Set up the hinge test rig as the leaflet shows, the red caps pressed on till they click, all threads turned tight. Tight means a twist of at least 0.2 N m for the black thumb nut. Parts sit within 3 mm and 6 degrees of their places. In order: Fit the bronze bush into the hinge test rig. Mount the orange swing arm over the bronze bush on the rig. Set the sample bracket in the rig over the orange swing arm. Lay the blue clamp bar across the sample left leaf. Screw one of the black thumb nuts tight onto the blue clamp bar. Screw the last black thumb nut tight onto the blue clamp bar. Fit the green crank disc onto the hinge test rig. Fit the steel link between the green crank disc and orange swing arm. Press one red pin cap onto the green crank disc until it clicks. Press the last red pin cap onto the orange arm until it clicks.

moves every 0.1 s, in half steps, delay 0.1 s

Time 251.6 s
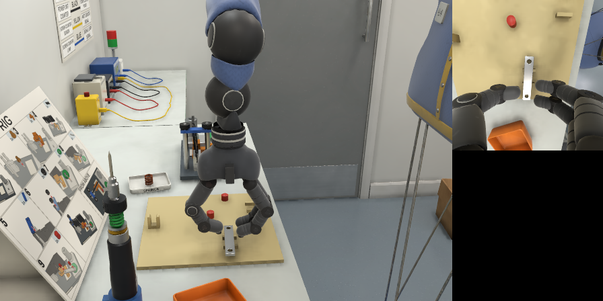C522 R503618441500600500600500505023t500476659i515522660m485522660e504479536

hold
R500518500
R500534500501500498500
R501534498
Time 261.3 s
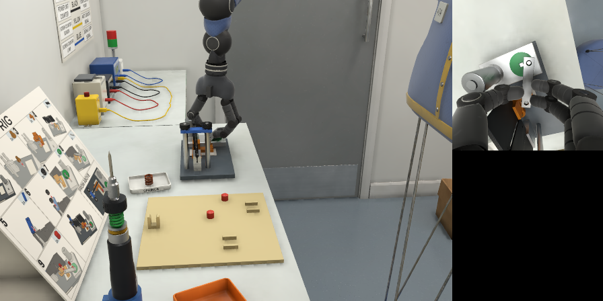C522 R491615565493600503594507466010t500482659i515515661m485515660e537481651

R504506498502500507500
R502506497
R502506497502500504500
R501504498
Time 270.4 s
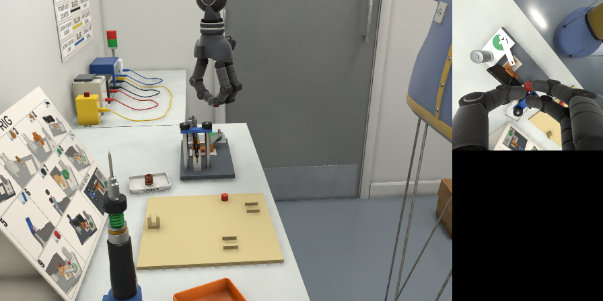C522 R493585547500600499574500432003t500485659i515515661m485507658e534464641

R504520612503514500500e563530579
R502548591503508500500e545542563
R501574566502504501500e523550540
R502586534e503560522
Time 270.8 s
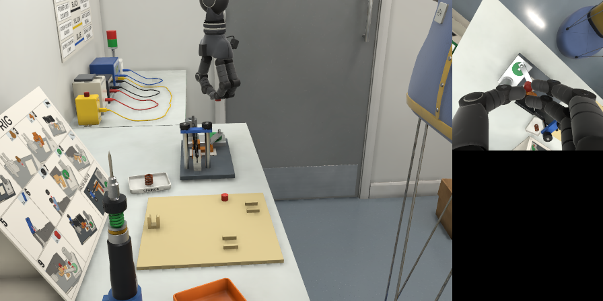C522 R494591572500600499566499425003t500485659i515515661m485507658e548470658

R502578507e488560506
R502562497
R502538497
R504518498
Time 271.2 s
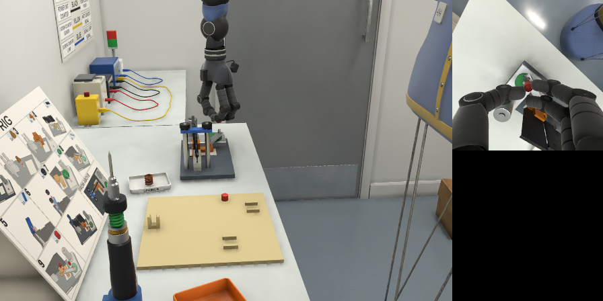C522 R494608576500600500565500424003t500485659i515515661m485507658e546481661

hold
hold
hold
hold
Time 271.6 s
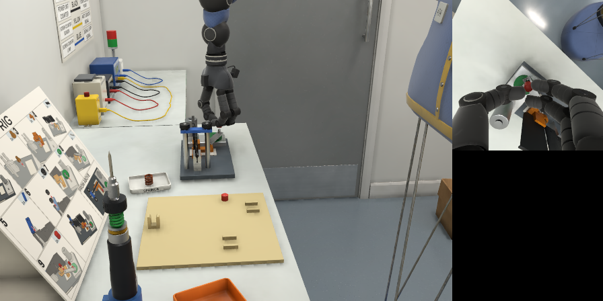C522 R494611576500600500566500424003t500485659i515515661m485507658e546483661

hold
R500496497
hold
R502496497
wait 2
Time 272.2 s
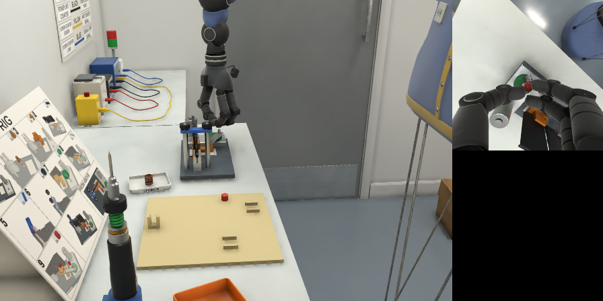C522 R494611576500600500566500424003t500485659i515515661m485507658e546483660

hold
R501500498498500496500
R501502498496500495500
R501504498498500496500
R501502498
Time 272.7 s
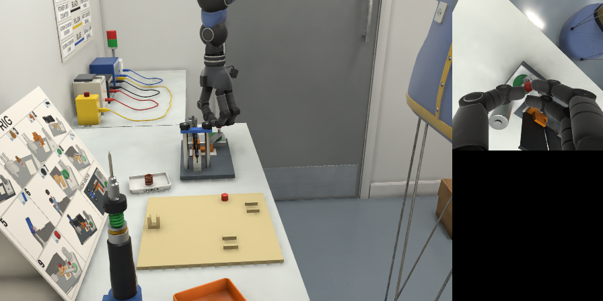C522 R494612576502600499565497424003t500485659i515515661m485507658e546484661

R501500498
R501500498
hold
R504500498
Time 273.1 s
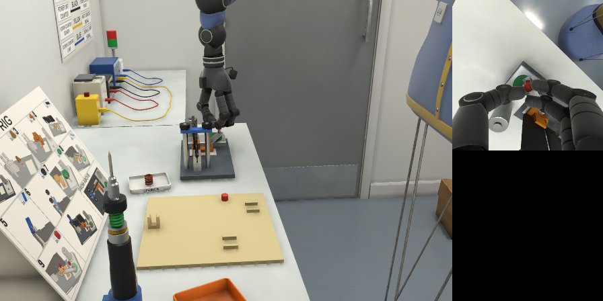C522 R494613576503600499566497425003t500485659i515515661m485507658e545484660

R502502497
R501502498
R501504498
R502506497
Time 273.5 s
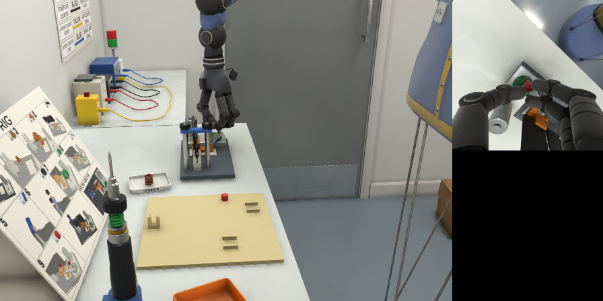C522 R494613576503600499566497425003t500485659i515515661m485507658e545485660

R502506497
R501506498
hold
R501500498
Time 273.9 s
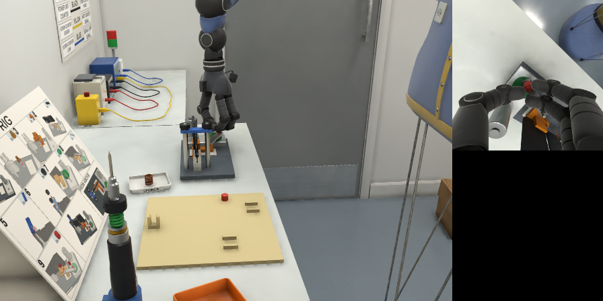C522 R494615576503600499566497425003t500485659i515515661m485507658e545486660

hold
hold
Rt500506497i500491495m500498499
R501502498t500511494i500486493m500494497
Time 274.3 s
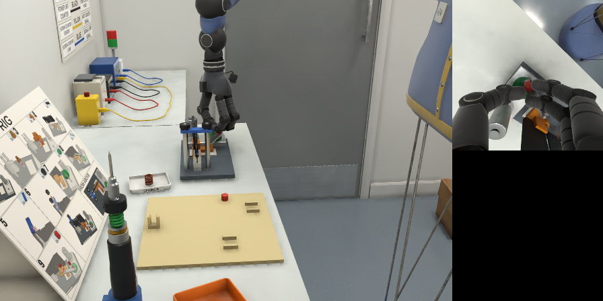C522 R494615576503600499566497425003t500485659i515515661m485507658e545486660

R501506498t500516490i500482489m500491494
R502508497
R502512497t500516490i500480489m500495497
R502514497
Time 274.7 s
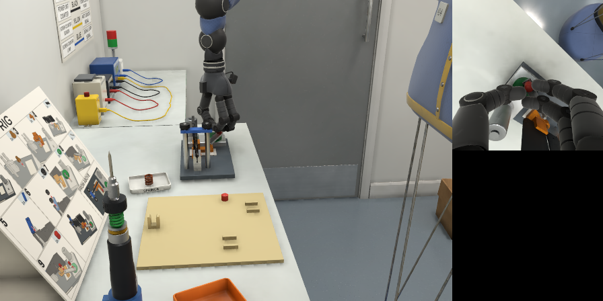C522 R494616576503600499566497425000t500486658i515516661m485500654e545486660

R502518497t500517490i500481491
R502498497
R502496497
hold
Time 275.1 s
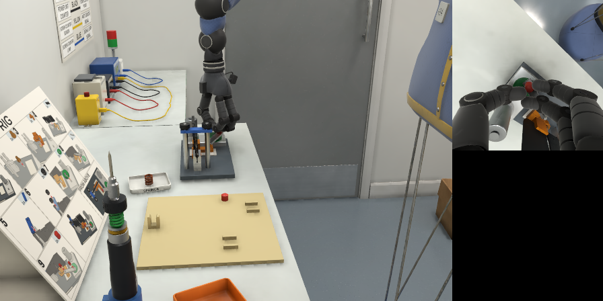C522 R494616577503600499566497425000t500487658i515517662m485500655e545486660

hold
Ri500479490m500496498
hold
Rt500509495i500488495m500498499
R502498494t500501499i500499499m500500499
Rt500499500i500502500m500502500
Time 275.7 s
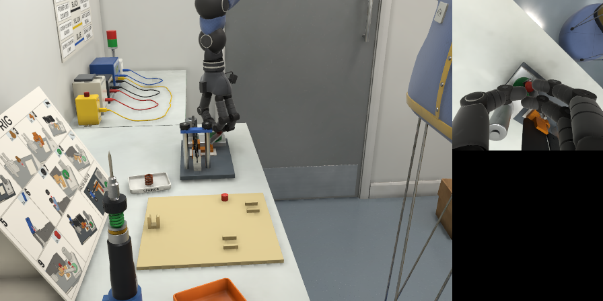C522 R494616577503600499566497425000t500487659i515516662m485500655e545486660

R501496496t500497500i500503500m500503500
Rt500496500i500505500m500504500
R502494497t500493500i500508500m500512502
Ri500504499m500514503
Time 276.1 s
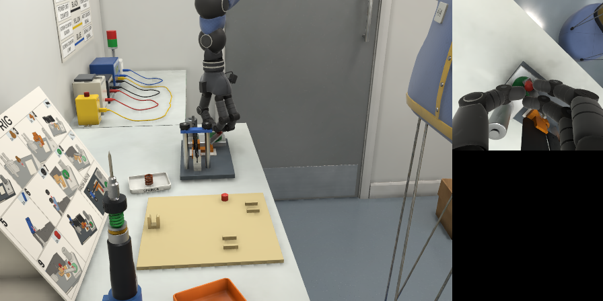C522 R493615576503600499566497425004t500484659i515519662m485502655e545486660

R503494500i500500499m500513504
R503486500i500497499m500508503
R501470498i500497499m500505502
R501444496
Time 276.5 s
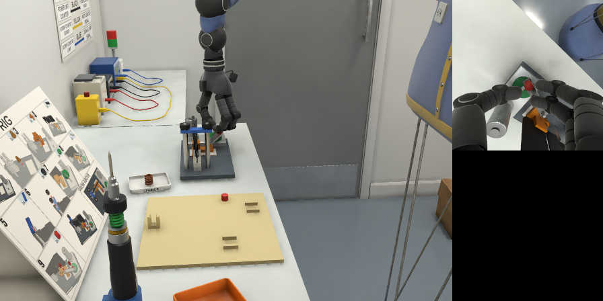C522 R494613576503600498566497425018t500479658i515521661m485517659e546485661

R502410494e516458505
R505400474500496500500m500502500e508448493
R508416436500488500500m500501500e479454467
R509442404501476498500e451462441
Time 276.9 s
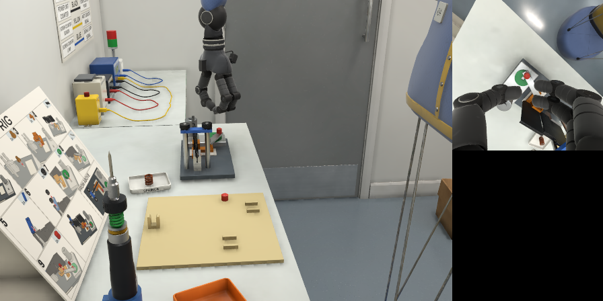C522 R494598574502600498566497425018t500479659i515520660m485519660e548477661

R508468392503462500500e438470426
R511484388500452500500e437478418
R513494392500448500500
R510498396499446502500
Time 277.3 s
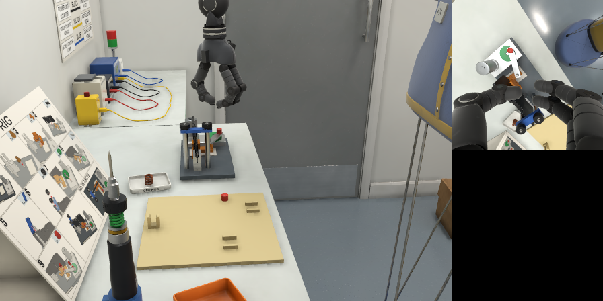C522 R496589549502600500586498450019t500479659i515520660m485520660e532468640

R512500397499444502500e447492418
R512502397499444502500e451490416
R512500394499442502500e453492413
R510502396499444502500e456498412
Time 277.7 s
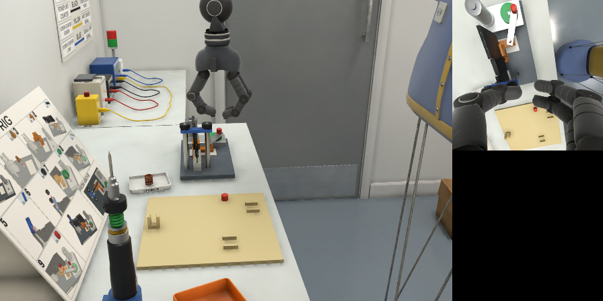C522 R497590529501600501599499485019t500479659i515520660m485520660e523466625

R510504393497446500500e460496410
R512510394497450500500
R513520392499452502500
R510540403499464502500
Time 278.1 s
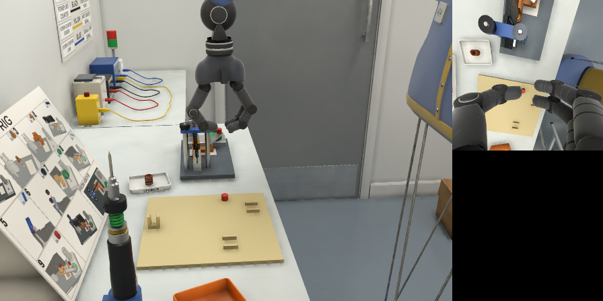C522 R499592505501600501596499527019t500479659i515520660m485520660e513464603

R509568422497482500500e467548428
R505584449497494500500e473558450
R504586478
R502572497
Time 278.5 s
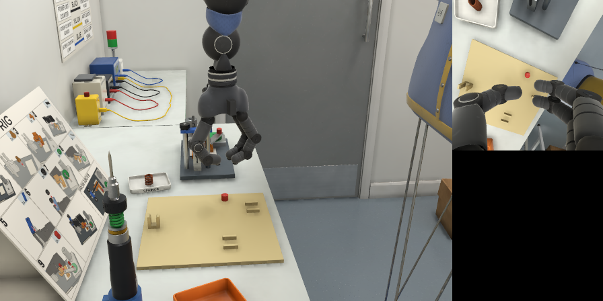C522 R501606488501600501590499544019t500479659i515520660m485520660e506473584

R503554502
R503532500
hold
hold
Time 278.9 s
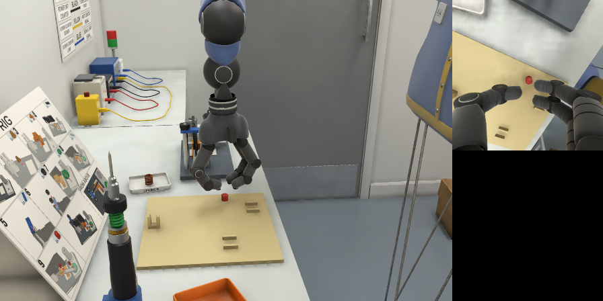C522 R501619488501600500590499544019t500479659i515520660m485520660e503483583

hold
hold
hold
hold
R502500501
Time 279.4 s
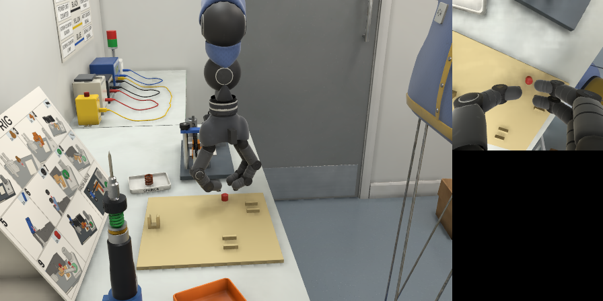C522 R501619488501600500590499544019t500479659i515520660m485520660e503482583

hold
hold
hold
R504512498
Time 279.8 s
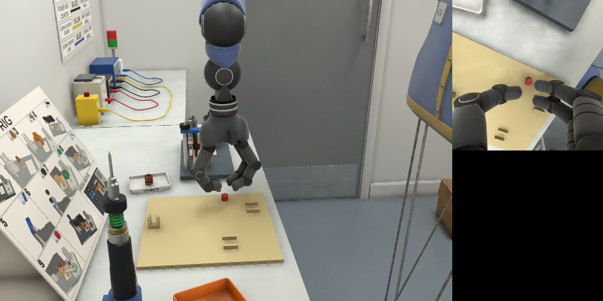C522 R501619488501600500590499544019t500479659i515520660m485520660e503483583

R504524498500500503500
R503524500
R503516500
R503512500
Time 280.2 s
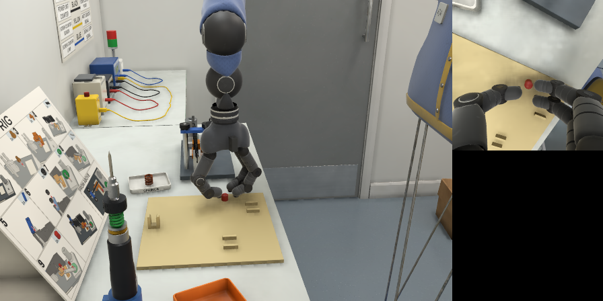C522 R501624488500600500590500544019t500479659i515520660m485520660e503486583

R504508498
hold
R501498498
R501498498t500504500i500496500m500496500
Rt500505500i500495500m500495500
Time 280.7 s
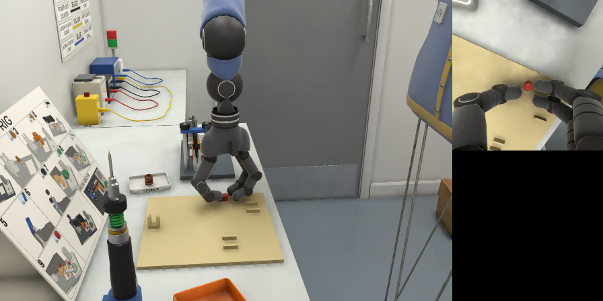C522 R501625488500600500590500544018t500479659i515520660m485520660e502487582

Rt500505500i500495500
Rt500504500i500495500m500495500
Rt500503500i500495500m500495500
Rt500498500i500499500m500495500
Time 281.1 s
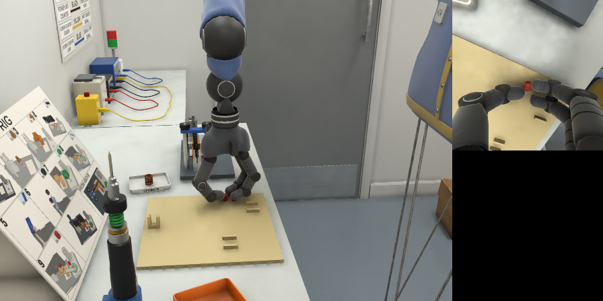C522 R501625488500600500590500544007t500484659i515515661m485514660e502487582

Ri500500499m500495500
Rm500495500
Rt500502499i500498499m500500499
Rt500505498i500496499m500500499
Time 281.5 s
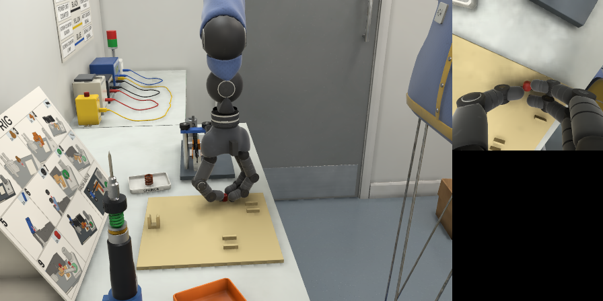C522 R501625488500600500590500544007t500482659i515514660m485509660e502487582

hold
hold
Ri500495498m500499499
Rt500504498
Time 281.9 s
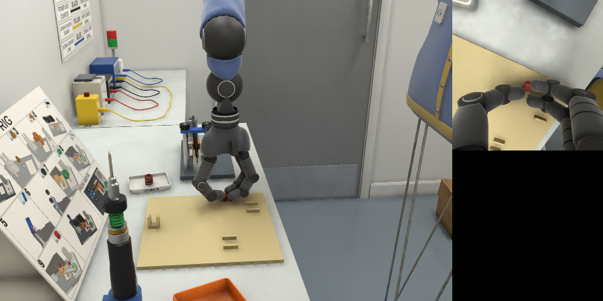C522 R501625488500600500590500544005t500484658i515514660m485509659e502487582

Rt500505498i500494497m500498499
hold
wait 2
R501496498
R501494498e500494503
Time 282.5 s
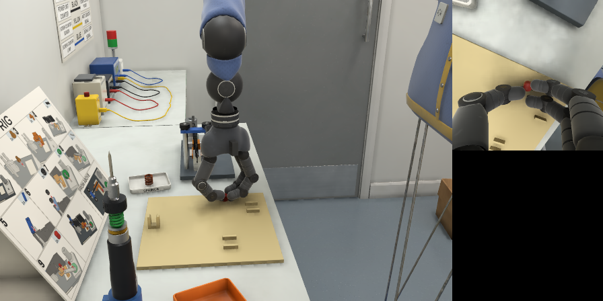C522 R501625488500600500590500544003t500484659i515514660m485507658e502487582

R501492498
R502490497
R504484498
R503466500
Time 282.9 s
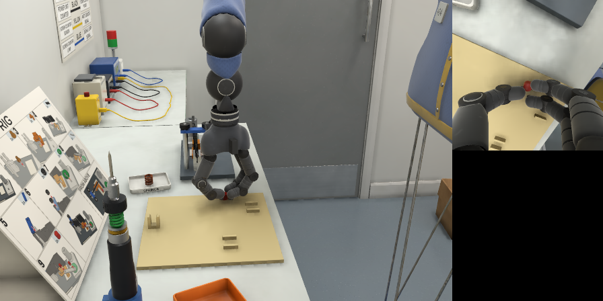C522 R501624488500600500590500544003t500484659i515514661m485507658e503485582

R501446498
R501420498
R500396503e519432522
R497390520501498498500e527424535
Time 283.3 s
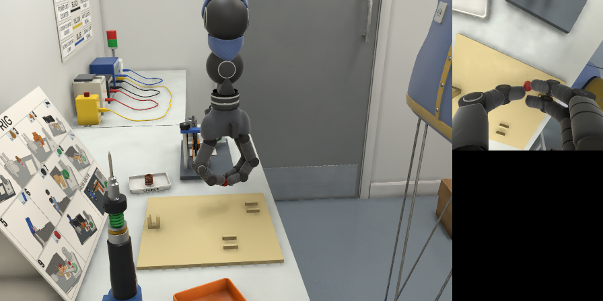C522 R501613488499600500590501544003t500484659i515514661m485507658e504478585

R493396542501494498500e534428555
R492424571501480498500e537446580
R488448593500464500500e542460594
R486468602500454500500
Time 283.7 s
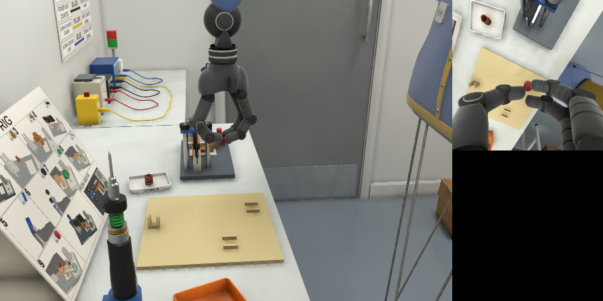C522 R500590500499600500585501553003t500484659i515514661m485507658e514460602

R485478604501450498500
R486486599503450500500
R486488599502448501500e546488582
R486490599502448501500e550488580
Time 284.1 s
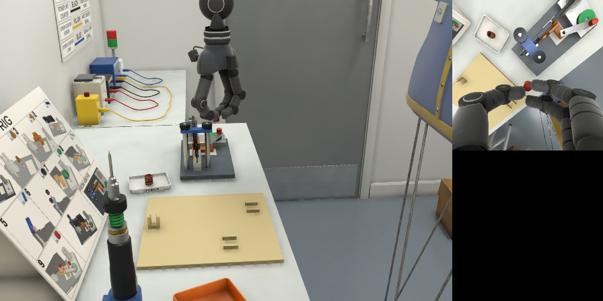C522 R496586523500600499558501581003t500484659i515514661m485507658e524457622

R486494602502448501500e550496580
R487504605502452501500e550506580
R487516605503458500500e545516573
R488546586503474500500e527534555
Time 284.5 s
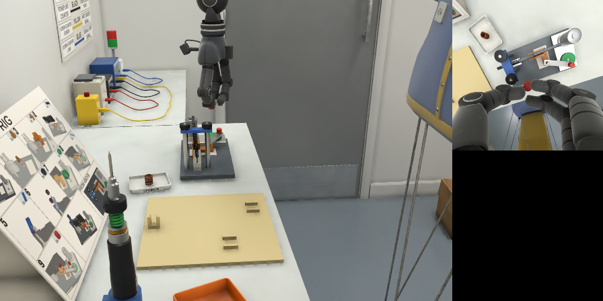C522 R493587547500600499524501597003t500484659i515514661m485507658e535458639

R490574560502490501500
R496584529e490582527
R501578508e484582518
R504560498
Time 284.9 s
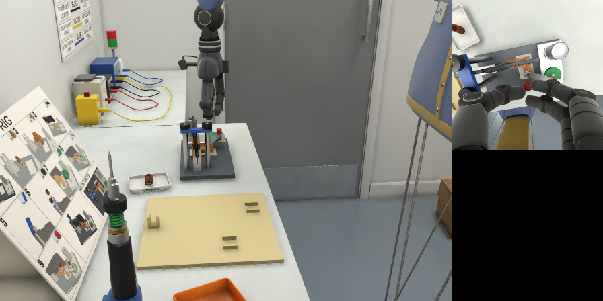C522 R491601558500600500516500599003t500484659i515514661m485507658e536468645

R504538495
R502518497
hold
hold
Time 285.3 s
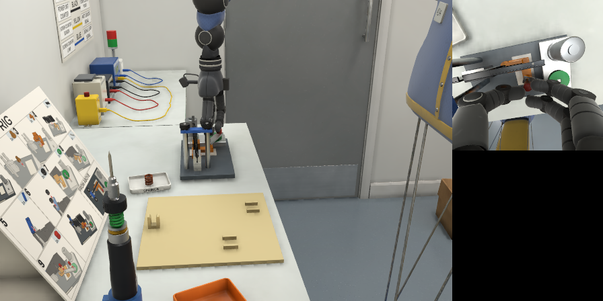C522 R491611559500600500516500599003t500484659i515514661m485507658e533476645

hold
hold
hold
R501496496
hold
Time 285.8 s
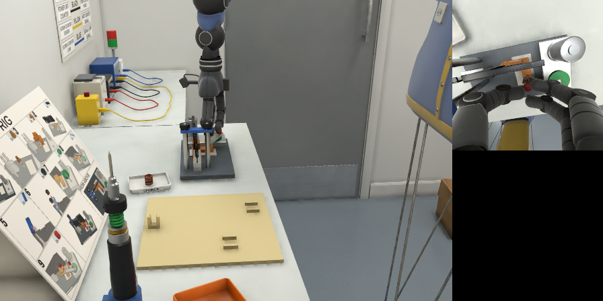C522 R491611559500600500516500599003t500484659i515514661m485507658e533476645

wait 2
R504498498
R503502500498500499500
R501504498
R501504498
